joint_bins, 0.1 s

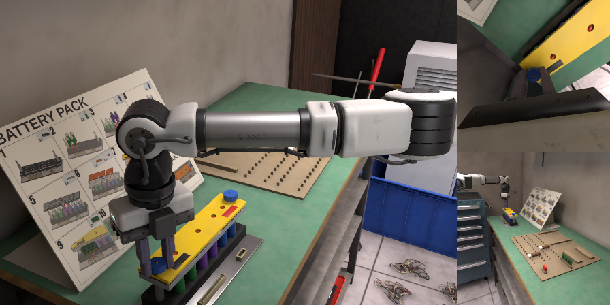R joints -67 98 99 47 78 89 56, 741 472 99, 1 0 -100, -58 -81 0, 25. Torso joints 614. Base. Camera 446 924 557, 33 -83 -45, -93 -37 0

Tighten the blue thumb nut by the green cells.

128 128 128 128 128 128 129 84 128 128 128 128
